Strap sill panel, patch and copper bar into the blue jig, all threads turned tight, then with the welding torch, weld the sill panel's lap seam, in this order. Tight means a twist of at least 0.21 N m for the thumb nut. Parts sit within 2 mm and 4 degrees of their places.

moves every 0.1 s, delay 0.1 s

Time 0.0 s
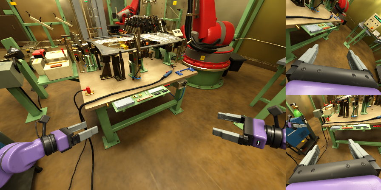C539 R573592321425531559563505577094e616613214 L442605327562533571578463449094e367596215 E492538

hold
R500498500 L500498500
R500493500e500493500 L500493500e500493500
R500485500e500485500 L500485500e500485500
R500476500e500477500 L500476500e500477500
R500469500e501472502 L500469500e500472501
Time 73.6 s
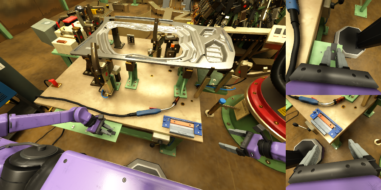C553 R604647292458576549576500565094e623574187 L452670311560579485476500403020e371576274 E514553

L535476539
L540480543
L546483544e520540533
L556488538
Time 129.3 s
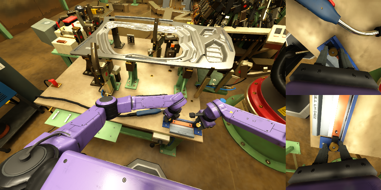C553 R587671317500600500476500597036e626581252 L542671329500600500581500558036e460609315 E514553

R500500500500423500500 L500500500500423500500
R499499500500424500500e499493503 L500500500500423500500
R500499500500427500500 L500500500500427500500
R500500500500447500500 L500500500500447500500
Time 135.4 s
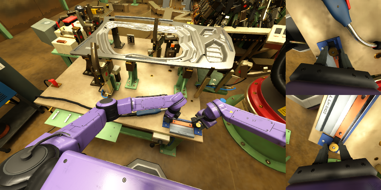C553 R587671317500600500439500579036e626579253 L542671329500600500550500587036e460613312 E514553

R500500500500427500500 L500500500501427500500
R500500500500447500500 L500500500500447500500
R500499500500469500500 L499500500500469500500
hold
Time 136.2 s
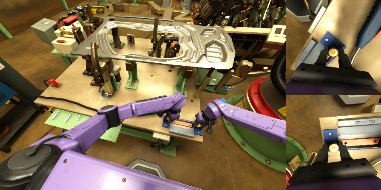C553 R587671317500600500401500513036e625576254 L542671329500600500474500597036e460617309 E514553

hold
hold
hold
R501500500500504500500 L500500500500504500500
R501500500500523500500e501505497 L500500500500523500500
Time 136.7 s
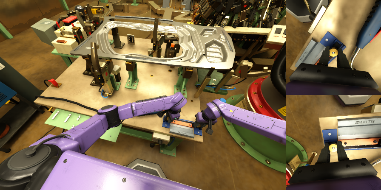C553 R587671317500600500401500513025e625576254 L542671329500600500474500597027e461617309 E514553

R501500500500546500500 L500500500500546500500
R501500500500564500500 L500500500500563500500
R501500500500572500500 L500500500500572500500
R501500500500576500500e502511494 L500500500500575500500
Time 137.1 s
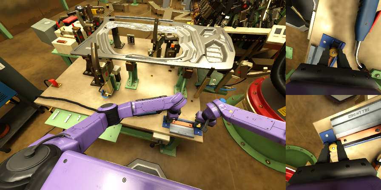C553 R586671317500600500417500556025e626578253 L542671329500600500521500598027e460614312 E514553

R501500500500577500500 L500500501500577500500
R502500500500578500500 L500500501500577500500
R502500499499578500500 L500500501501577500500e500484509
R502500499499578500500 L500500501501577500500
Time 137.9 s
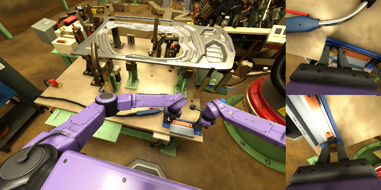C553 R587671317500600500563500578025e626584251 L542672328500600500596500470027e460603317 E514553

R502500498499578500500 L501500501501577500500
R501500497499578501500 L501500501501577500500
R501500497499578501500 L501500501500577500500e503486504
R501500497499578501500 L501500501500577500500
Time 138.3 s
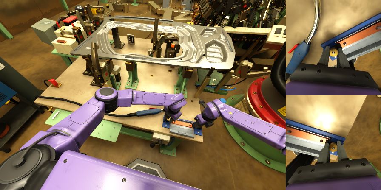C553 R587671318500600501600500505025e626587249 L542671328500600500542500409027e461597319 E514553

R500500497499577501500 L501499501500577500500
R500500497499577500500e500511494 L501499500500577500500
R500500497499577500500 L501499500500577500500
R500500497500578501500 L501499500500577499500
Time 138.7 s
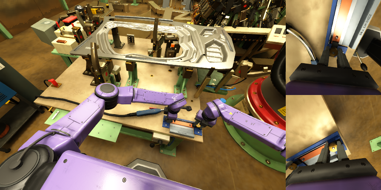C553 R587671317500600500571500430025e626590248 L542671328499600500461500408027e462592320 E514553

R500500497500574501511 L501499500500573499510
R499500498500555501500 L501499500500554499509
L501499500501532500500
hold
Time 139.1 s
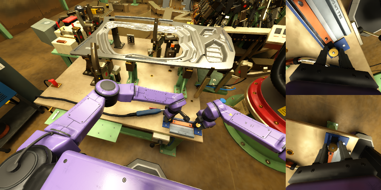C553 R587671317500600500511500401036e626592247 L542671329500600500412500452036e463589321 E514553

R500500500500501500500 L500500500500501500500
R500500500500478500500 L500500500500478500500
R500500500500455500500 L500500500500454500500e497510499
R500500500500437500500 L500500500500436500500
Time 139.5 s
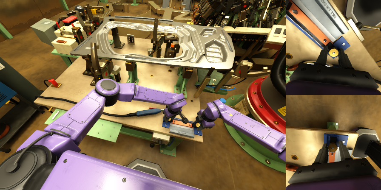C553 R587671317500600500511500401036e626591247 L542671329500600500412500452036e463590321 E514553

R500500500500428500500 L500500500500428500500
R500500500500425500500 L499500500500425500500
R500500500500424500500e500492504 L500500500500424500500
R500500500500423500500 L500500500500423500500e495516496
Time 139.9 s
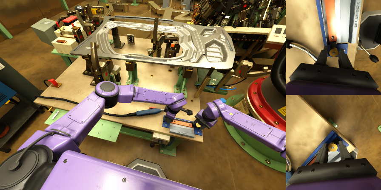C553 R587671317500600500570500428036e626589248 L542671329500600500460500408036e462592320 E514553

R500499500500423500500 L500500500500423500500
R500500500500423500500 L500500500500423500500
R500499500500423500500 L499501500501423500500
R500500500501423500500e500494502 L499500500501423500500
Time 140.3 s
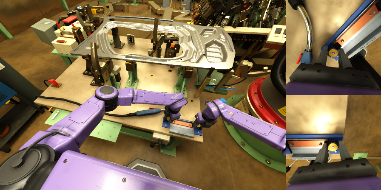C553 R587671317500600500599500514036e626585250 L542671329500600500551500414036e461599319 E514553

R500500500500424500500 L500500500501423500500e497519493
R500500500500424500500 L500500499500424500500
R500500500500423500500 L500500500500424500500
R500499500500423500500 L500500500500423500500
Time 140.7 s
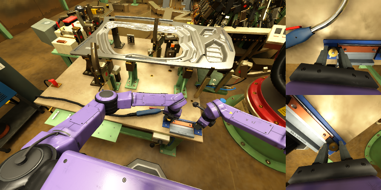C553 R587671317500600500556500583036e626583251 L542671329500600500598500479036e460604317 E514553

R500500499500423500500 L500500500500423500500
R500500500500423500500 L500500499500423500500
R500500500500423500500 L500500500500423500500
R500499500500423500500e499494503 L500500500500424500500
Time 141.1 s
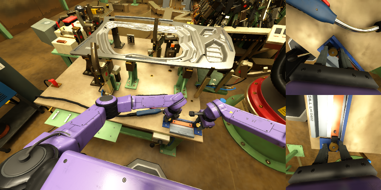C553 R587671317500600500487500599036e626581252 L542671329500600500587500550036e460608315 E514553

R500500500500424500500 L499500500500424500500
R500500500500424500500 L499501500500423500500e502520486
R500500500500427500500 L500500500500427500500
R500499500500446500500 L500500500500446500500
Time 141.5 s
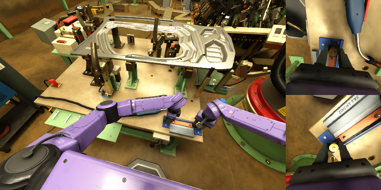C553 R587671317500600500412500548036e626578253 L542671329500600500511500599036e460616310 E514553

L500500500
hold
hold
hold
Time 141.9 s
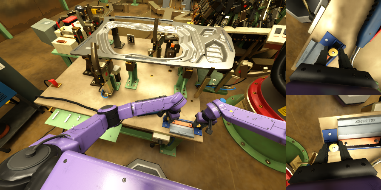C553 R587671317500600500401500513036e625577254 L542671329500600500475500597036e460617309 E514553

hold
R500500500500500500464 L500500500500500500464
hold
hold
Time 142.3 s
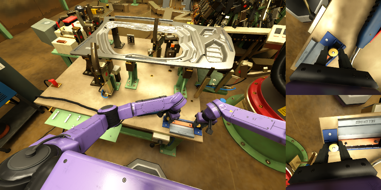C553 R586671317499600500401499513027e625577254 L542671329500600500474500597036e460617309 E514553

hold
hold
hold
R501500500500504499500 L500500500500504500500
R501500500500523499500 L500500500500523500500
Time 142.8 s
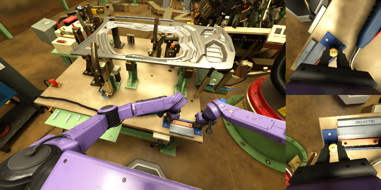C553 R587671317499600500401499513027e625577254 L542671329500600500474500597026e460617309 E514553

R501500500500546500500 L500500500500545500500
R501500500500563500500 L500500500500563500500
R501500500500572500500e502508495 L500500500501572500500
R501500500500576500500 L500500501501575500500
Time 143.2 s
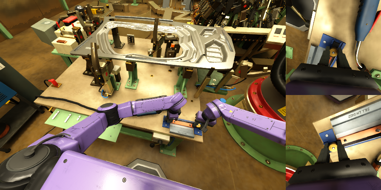C553 R587671317500600500412500548027e626578253 L542671329500600500511500599025e460615311 E514553

R501500500500577500500 L500500501501576500500
R501500499500578500500e501511495 L500500501501577500500
R502500499500578500500 L500500501501577500500e500484508
R502500499500578500500 L500500501501577500500
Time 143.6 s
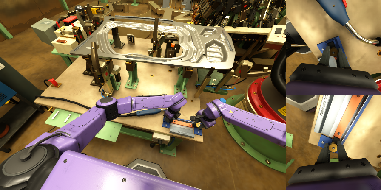C553 R586671317500600500485500599027e626581252 L542671328500600499586500551025e460608315 E514553

R502500499500578500500 L500500501501577500500
R502500498499578500500 L500500501501577500500
R502500498499578500500 L500500501501577500500
R502500498499578500500 L501500501501577500500
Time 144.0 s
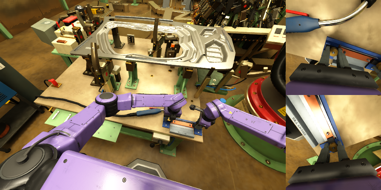C553 R587671317500600500563500577027e626584251 L542672328500600500595500470025e460602318 E514553

R501500498499577500500e501510494 L501500501500577500500
R501500498499577500500 L501500501500577500500
R501500497500578500500 L501500501500577500500
R501500497500578501500 L501500501500577499500
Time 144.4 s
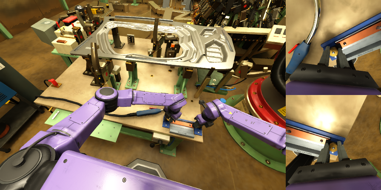C553 R587671318500600500600500506027e626587249 L542672328499600500542500409025e461597319 E514553

R500500497500578501500 L501500501500577499500e503488503
R500500497499578501500 L501500500500577499500
R500500497499578501500 L501500500500577500500
R500500498499577501500e499511496 L501500500500577500500
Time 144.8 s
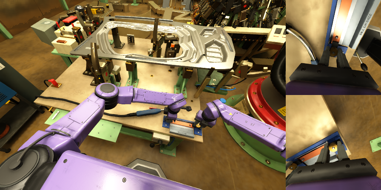C553 R587672317500600501571501429027e626589248 L542672329500600500461500408025e462593320 E514553

R500500498499576501500 L501500500500576500500
R500500498499570501500 L501500500500569500500
R501500499499562500500 L501500500500561500500
R500500498499556500500 L501500500500555500500
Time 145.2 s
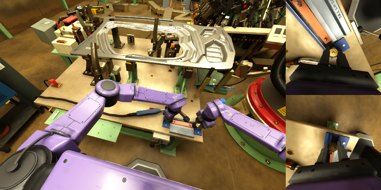C553 R587671317500600500508500400026e626592247 L542672329499600500411500455025e463589321 E514553

R500500499500553500500 L501500500500553500500
R500500499500552500500 L501500500500552500500
R500500499500549500500e499509496 L501499500500549500500
R500500499499537500500 L501499500500536500500
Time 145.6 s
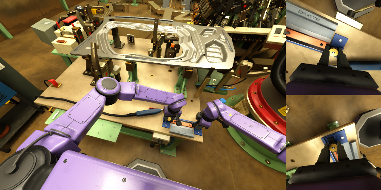C553 R587671317500600500446500416027e626594246 L542672329500600500402500518028e464586321 E514553

R500500499
hold
R500500499500504500500
hold
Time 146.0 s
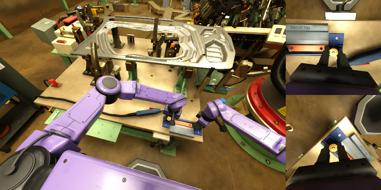C553 R587671317500600500427500431027e626595246 L542671329499600500409499541027e465585321 E514553

L500499499500501499500
hold
hold
hold
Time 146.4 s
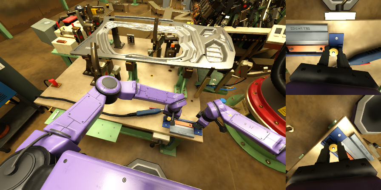C553 R587671317500600500427500432027e626595245 L542671329500600500409500542027e464585321 E514553

R500500500500511500500 L500499499500511500500
R500500500500522500500 L500499499500521500500
R500500500500530500500 L500500500500530500500
R500500500500532500500 L500500500500532500500
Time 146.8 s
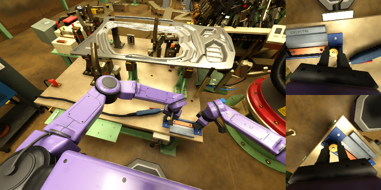C553 R587671317500600500418500442028e626595245 L542671329500600500416500553027e464585321 E514553

R500500500500524500500 L501500500500524500500
hold
R500500500500506500500
hold
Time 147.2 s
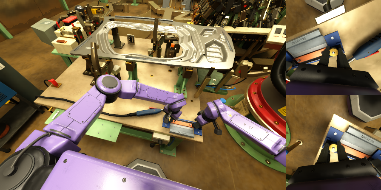C553 R587671317500600500407500464026e625596245 L542671329500600500430500572026e465584321 E514553

hold
hold
R500500500500500500513
hold
hold
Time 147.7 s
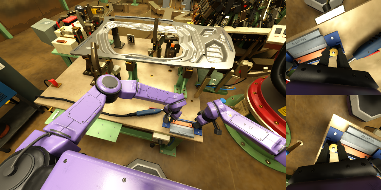C553 R587671317500600500407500465038e625596245 L542671329500600500431500572026e465584321 E514553

hold
R500500500500497500500
R500500500500480500500
R500500500500460500500
R500500500500444500500
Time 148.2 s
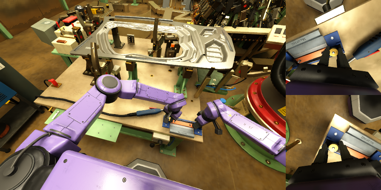C553 R587671317500600500414500449038e625596246 L542671329500600500431500573026e465584321 E514553

R500500499500436500500
R500500500500433500500e501493502
R500500500500432500500 Le499503500
R500500500500432500500
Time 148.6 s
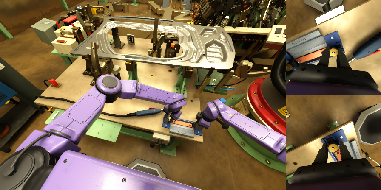C553 R587672317500600500467500406038e626593246 L542672329500600500431500573026e465584321 E514553

R500500500500432500500
R500499500500432500500
R500499500500436500500
R500500500500453500500
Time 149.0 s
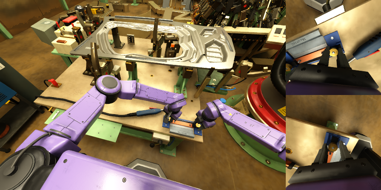C553 R587671317500600500539500408038e626590248 L542671329500600500431500573026e465584321 E514553

R500500499500473500500
hold
R501500500500496500462
hold
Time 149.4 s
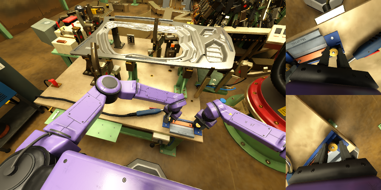C553 R587671317500600500559500420037e626589248 L542671329500600500431500573026e465584321 E514553

hold
R501500499
R501500499500503500500
R501500499500516500500
R501500499500531500500
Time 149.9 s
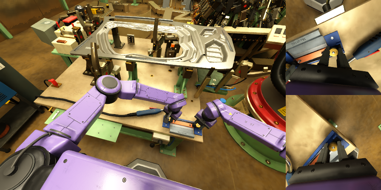C553 R586671317500600500559500419027e626590248 L542671329500600500431500573026e465584321 E514553

R501500499500543500500
R501500499500548500500e499508497
R501500499500550500500
R501500499500552500500
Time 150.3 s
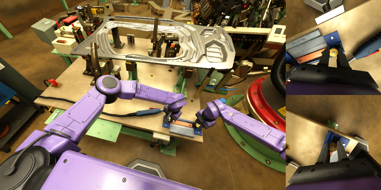C553 R587671317500600500521500402027e626591247 L542672329500600500431500573026e465584321 E514553

R501500499500553500500
R500500499500553500500
R500500499499552500500
R500500499500551500500
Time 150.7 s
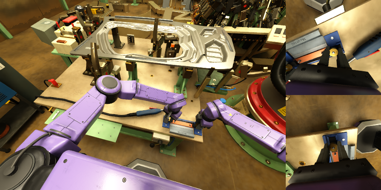C553 R587671317500600500465500406027e626593246 L542672329500600500431500573026e465584321 E514553

R500500499500551500500e499509496
R500500499500549500500
R500500499500536500500
hold
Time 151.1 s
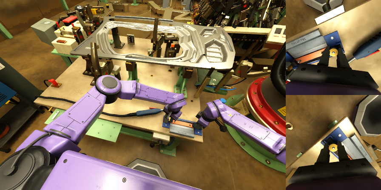C553 R587671317500600500426500433028e626595246 L542671329500600500431500573026e465584321 E514553

R500500500500509501500
hold
hold
hold
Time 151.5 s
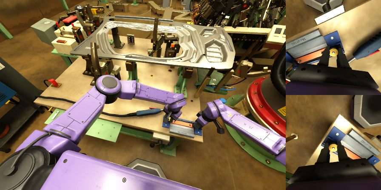C553 R587671317500600500415500447027e626596245 L542671329500600500431500573026e465584321 E514553

R500500500500500500511
hold
hold
hold
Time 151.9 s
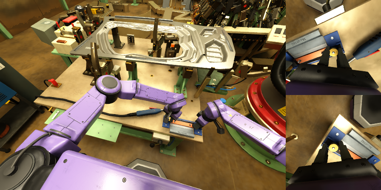C553 R587671317500600500415500448038e626596245 L542671329500600500431500573026e465584321 E514553

R500500500500497500500
R500500499500479500500
R500500499500459500500
R500500499500443500500
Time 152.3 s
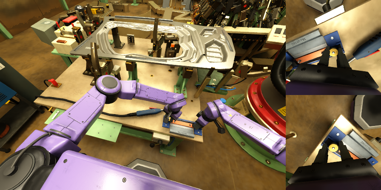C553 R587671317500600500425500434038e626595246 L542671329500600500431500573026e465584321 E514553

R500499500500436500500
R500500500500433500500
R500500500500432500500e501492503
R500500500500432500500
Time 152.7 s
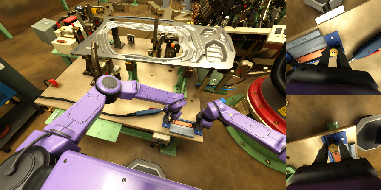C553 R587671317500600500486500401038e626592247 L542671329500600500431500573026e465584321 E514553

R500500500500432500500
R500500500500432500500
R500499500501432500500
R500499500501431500500e500494503
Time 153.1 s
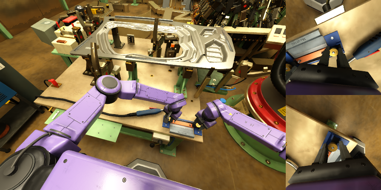C553 R587672317500600500557500418038e626589248 L542672329500600500431500573026e465584321 E514553

R501500500500435500500
R500500500500452500500
hold
R500500500500488500500
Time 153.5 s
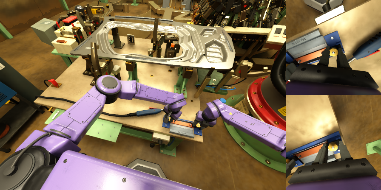C553 R587671317500600500593500462038e626588249 L542672329500600500431500573026e465584321 E514553

R500500500500496500462
hold
hold
hold
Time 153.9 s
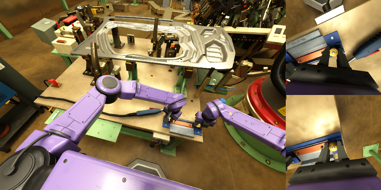C553 R587671317500600500594500465026e626588249 L542672329500600500431500573026e465584321 E514553

R501500499500503500500
R501500499500515500500
R501500499500530500500
R501500500500542500500
R501500500500549500500
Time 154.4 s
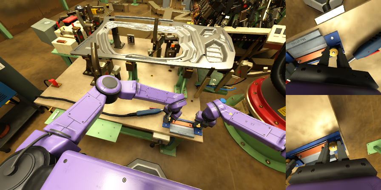C553 R586671317500600500583500445027e626588248 L542672329500600500431500573026e465584321 E514553

R501500500500552500500
R501500499500553500500e500508495
R501500499500552500500
R501500499500552500500
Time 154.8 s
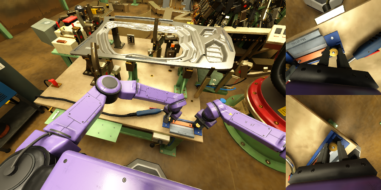C553 R586672317500600500542500409027e626591247 L542672329500600500431500573026e465584321 E514553

R501500499500552500500
R501500499499552500500
R501500499499553500500
R500500499499550500500
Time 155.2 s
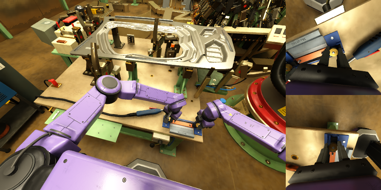C553 R587672317500600500495500400028e626592247 L542672329500600500431500573026e465584321 E514553

R500500499500537500500
hold
hold
hold
